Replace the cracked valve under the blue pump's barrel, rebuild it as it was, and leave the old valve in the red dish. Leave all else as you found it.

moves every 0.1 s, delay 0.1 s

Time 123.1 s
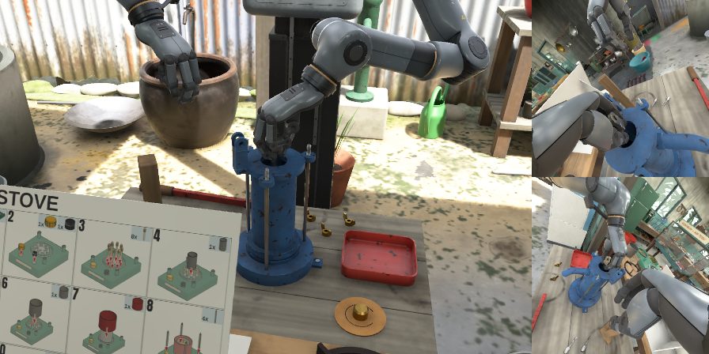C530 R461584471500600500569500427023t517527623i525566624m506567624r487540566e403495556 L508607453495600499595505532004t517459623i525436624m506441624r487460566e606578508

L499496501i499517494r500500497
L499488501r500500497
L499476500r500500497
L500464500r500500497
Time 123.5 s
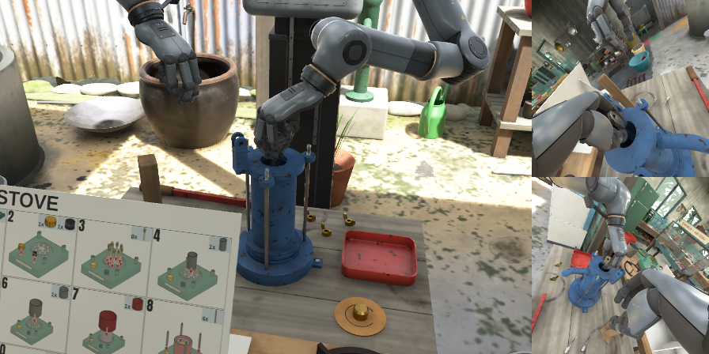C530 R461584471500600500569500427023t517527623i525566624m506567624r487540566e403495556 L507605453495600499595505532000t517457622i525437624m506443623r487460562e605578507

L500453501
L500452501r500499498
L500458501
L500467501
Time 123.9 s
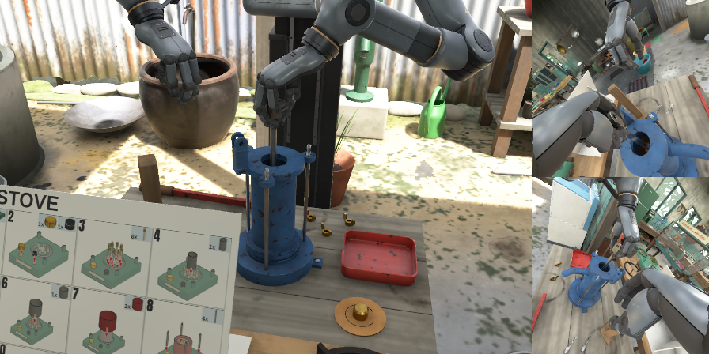C530 R461584471500600500569500427023t517527623i525566624m506567624r487540566e403495556 L507588453495600499595505532000t517457622i525437624m506443623r487459559e605573501

L500474500r500499498
L500481500
L500484501
L500485501
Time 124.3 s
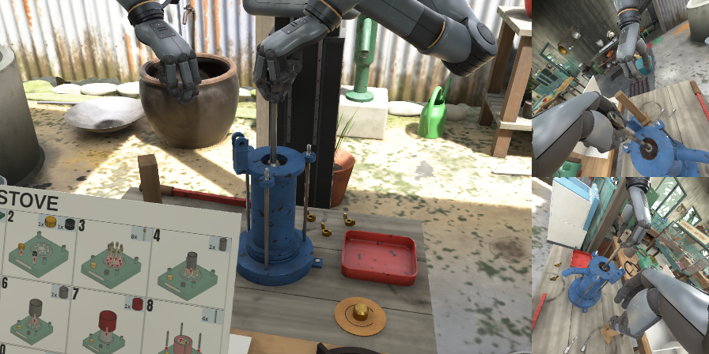C530 R461584471500600500569500427023t517527623i525566624m506567624r487540566e403495556 L507578453495600499595505532000t517457622i525437624m506443623r487458557e603570497

L500484501
L500481501
L500481502
L500479502
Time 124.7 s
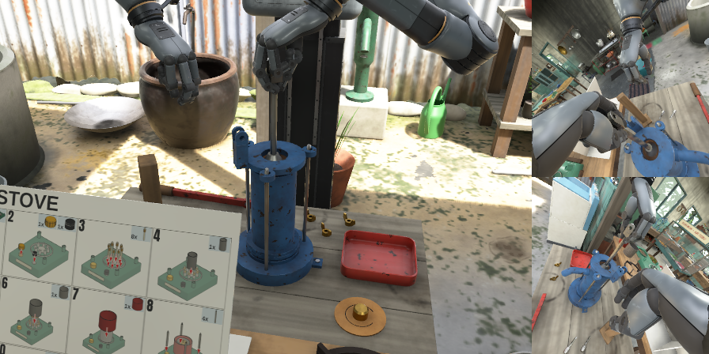C530 R461584470500600500569500427023t517527623i525566624m506567624r487540566e403495556 L507573453496600499595505532000t517457622i525437624m506443623r486458556e603568495

L500479502e496498496
L501477501499500501500e495497495
L502476500e498493493
L511477495499499501500
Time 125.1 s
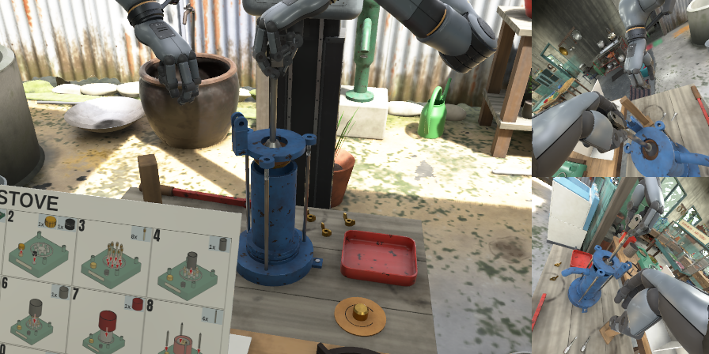C530 R461584470500600500569500427023t517527623i525566624m506567624r487540566e403495556 L507566453495600499595505532000t517457622i525437624m506443623r486458556e601566493

L523484489500497501500
L535495482500496501500
L543505477500496501500
L544510475499495500500
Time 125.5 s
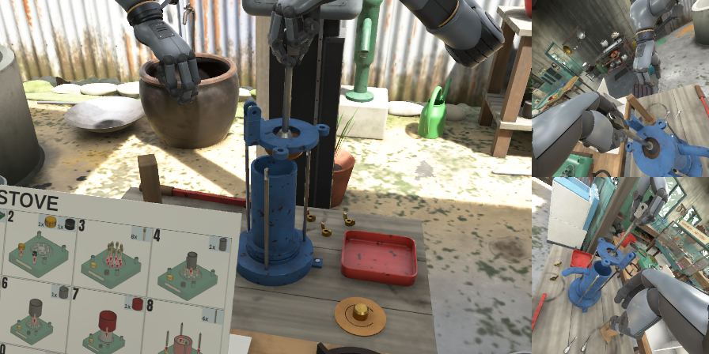C530 R460584470500600500569500427023t517527623i525566624m506567624r487540566e403495556 L516562448495600499594506535000t517457622i525437624m506443623r486458556e605564493

L540513474499494500500
L531520471499493501500i499518493m500513494r500499500
L519527470499493501500
L502533471499492500500
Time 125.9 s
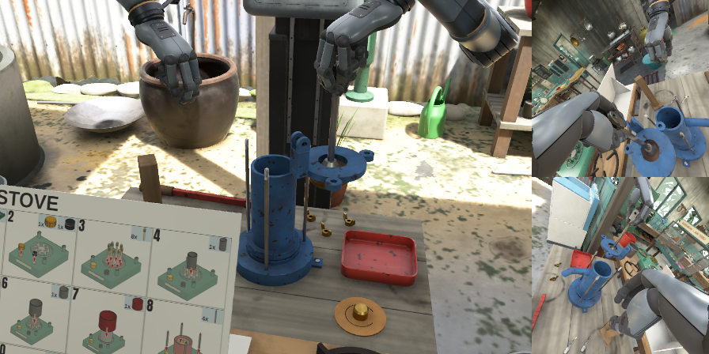C530 R461584470500600500569500427023t517527623i525566624m506567624r487540566e403495556 L533570435495600498590506543000t517457622i525437624m506443623r486458556e613566500

L488536474499492501500
L477536478499492501500
L471535481499492501500
L470534482499493501500
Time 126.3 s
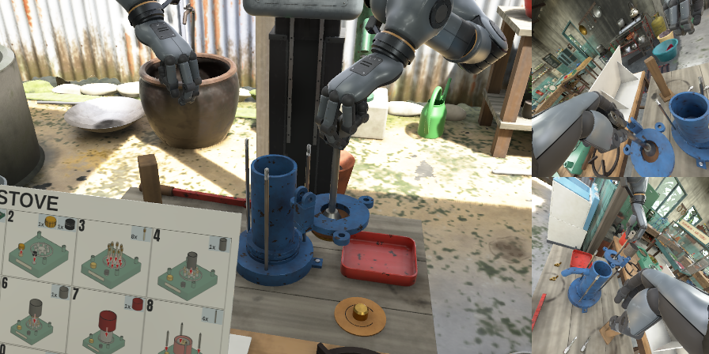C530 R461584470500600500569500427023t517527623i525566624m506567624r487540566e403495556 L530588423496600498584505554000t517457622i525437624m506444623r486457556e608570500

L470533482498493501500
L470533481498493502500
L470533482498493502500
L473531484498494501500
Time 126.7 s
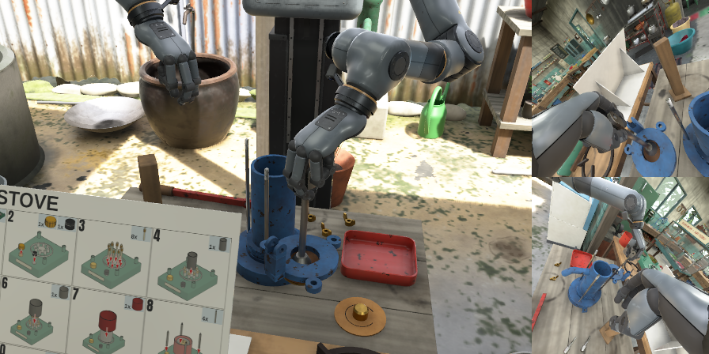C530 R461584470500600500568500427023t517527623i525566624m506567624r487540566e403495556 L518606414496600498578505562000t517457622i525437624m506444623r486457556e596573497

L477527488498495501500
L485522494
L492518498499499501500
L496512500
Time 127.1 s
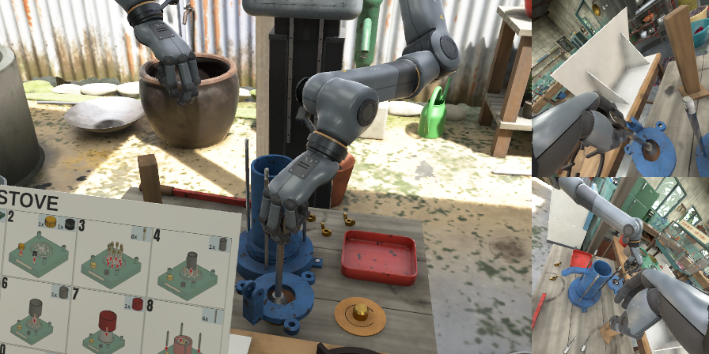C530 R461584470500600500568500427023t517527623i525566624m506567624r487540566e403495556 L510621408496600497573505568000t517457622i525437624m506444623r486457556e585575496

L498509502
L499502502
hold
hold
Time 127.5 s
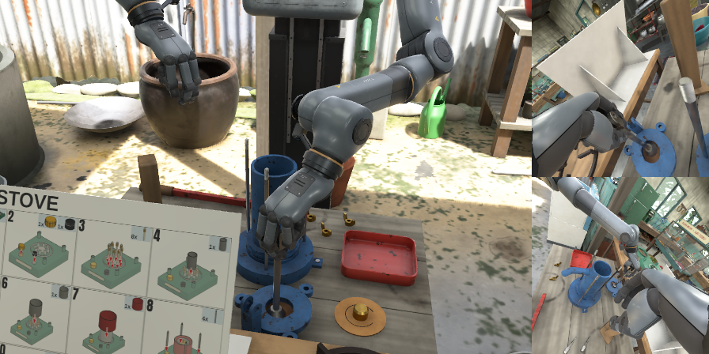C530 R461584470500600500569500427023t517527623i525566624m506567624r487540566e403495556 L509627408496600497573505568000t517457622i525437624m506444623r486457556e583575496

hold
L500498501
L500499501
hold
hold
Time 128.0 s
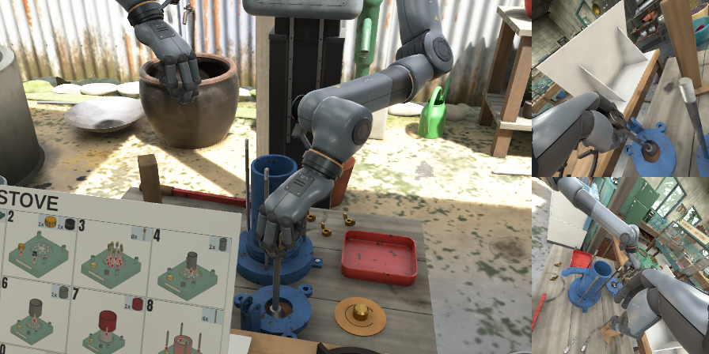C530 R461584470500600500569500427023t517527623i525566624m506567624r487540566e403495556 L509627408496600497573506568000t517457622i525437624m506444623r486457556e583575496

hold
L501500501
L501502502
hold
Lt506472484m500512494
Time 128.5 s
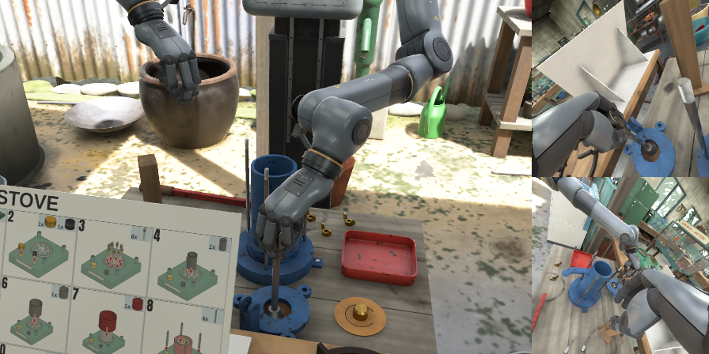C530 R461584471500600500569500427023t517527623i525566624m506567624r487540566e403495556 L509627408495600496573506568000t517456622i525437623m506444623r486457556e583575496

hold
hold
R507501497498497497500 L502505500t502485493i499509497m500506497
R515503494496493494500e500504490 Lt499500500i500501500m500500501
R521505491495490492500e501506483 Lt500501500i500499500m500499500
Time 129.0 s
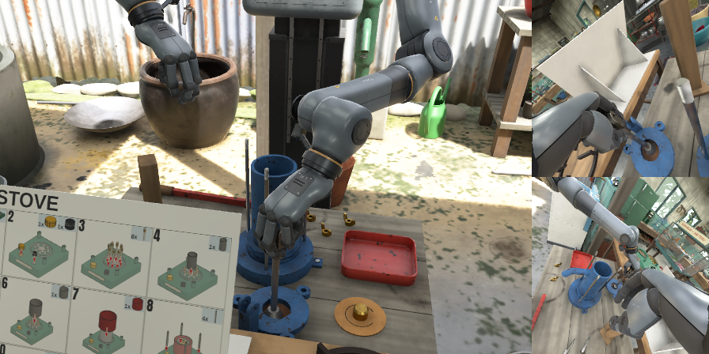C530 R462584470502600499570498428023t517527623i525566624m506567624r487540566e403495555 L508627408495600496573507568000t517456622i525437623m506444623r486457556e582576496

R523507489495488491500 L501504501t500501500i500499500m500499500
R525509488494487490500 L501503501t500502500i500499500m500498500
R527512489494487489500 Lt500503500i500499500m500498500
R527516490494487489500 Lt500514501i501492500m500491500r500502504
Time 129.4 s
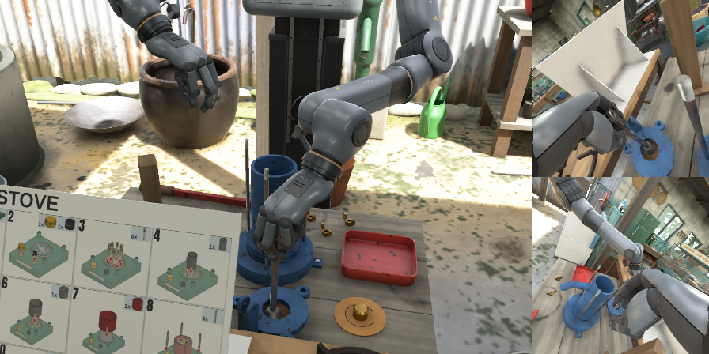C530 R472587465516598492580483442023t517527623i525566624m506567624r487540566e403499546 L509628408495600496573506568005t517458622i525433624m506441623r486457556e582576497

R527520490494487489500 L501498501t500520501i501485500m500483500r500503506
R526524489493487489500 L501486501t500520501i502482500m500480500r500502507
R525526489493487489500 L501471501i501485500m500483500r500501506
R521523491494490491500e506552489 L501464501i500497500m500494500
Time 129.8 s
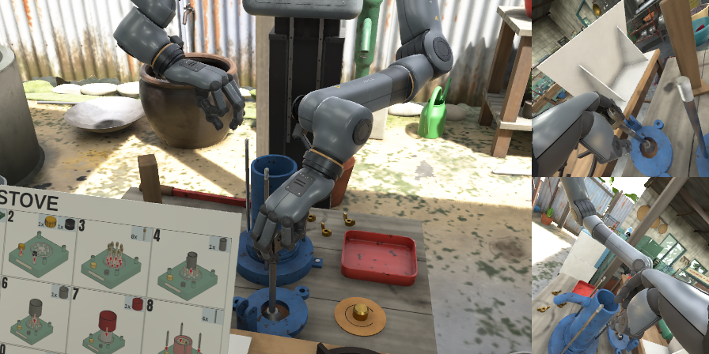C530 R484596460533594489585465461023t517527623i525566624m506567624r487540566e403518537 L509626408495600496573506568040t517477623i527417624m506423624r487460562e583575497

R518519494495492492500e507548495 L501465503t500503500i499505500m500501500r500500502
R513515496497494494500e508538496 L507477509499504502500i499508500m500506500r500500501
R508511496498496496500e507525497 L513491515498509504500i499507500m500506500r500500501
R505506498 L519498520498513506500i499506500
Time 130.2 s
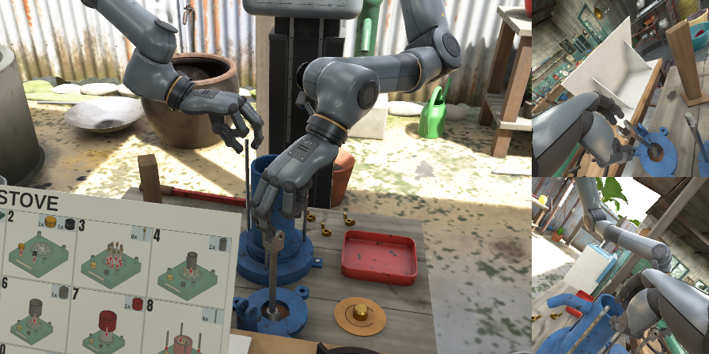C530 R493604457546588488584453475023t517527623i525566624m506567624r487540566e406538533 L510612410494600495574508566049t517483623i527417624m506418624r487460566e588574496

R503502500499499500500 L521498522498515507500
L522498524498516508500
L522497525498517508500i500501500
R499499500 L521497524498517508500
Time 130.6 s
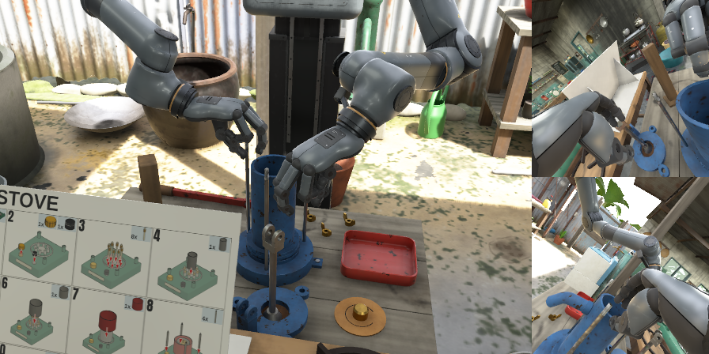C530 R494606456547587488584451478023t517527623i525566624m506567624r487540566e407541533 L518611419483598494585518549045t517483623i526422625m506422624r487460567e601576502

L522498524498516508500
L521498524499516508500
R500500500 L517498525499517508500
L509498526498517508500
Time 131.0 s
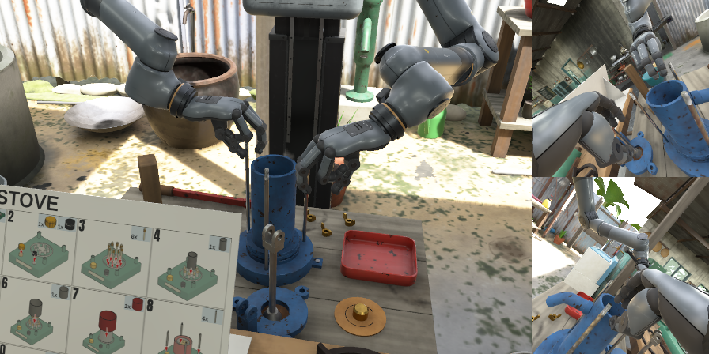C530 R494606456547587488584451478023t517527623i525566624m506567624r487540566e407541533 L527610429470595496592530527044t517483623i526423625m506423624r487460567e612576509

L500498527498516508500
L491498528498515507500
L483498528498514507500
L481499525499512506500
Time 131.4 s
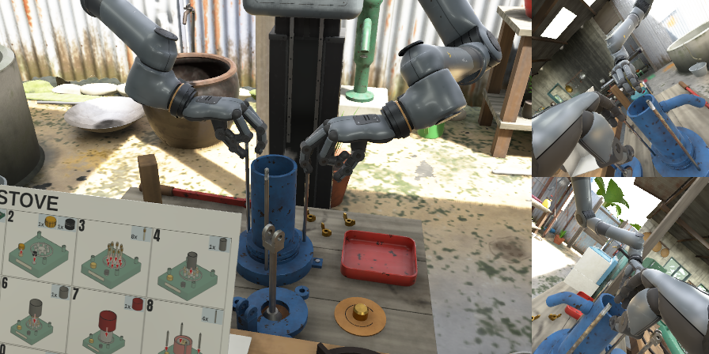C530 R494606456547587488584451478023t517527623i525566624m506567624r487540566e407541533 L527608441459591501591541504044t517483623i526423625m506423624r487460567e614578514

L483499521499510505500
L487499516499508503500
L490499511500506502500
L494499506
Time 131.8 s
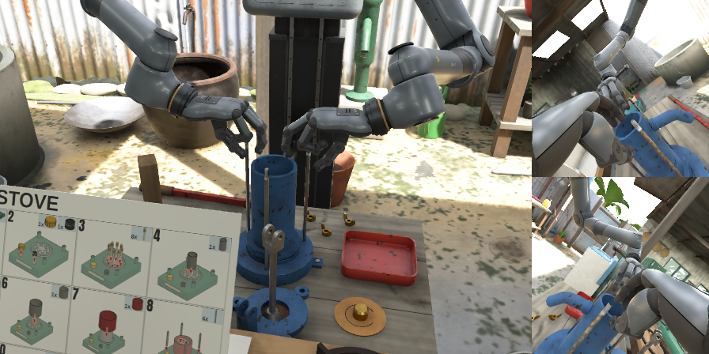C530 R494606456547587488584451478023t517527623i525566624m506567624r487540566e407541533 L520608451453588506587547489044t517483623i526423625m506423624r487460567e612580515

L498500502500501501500
hold
hold
hold
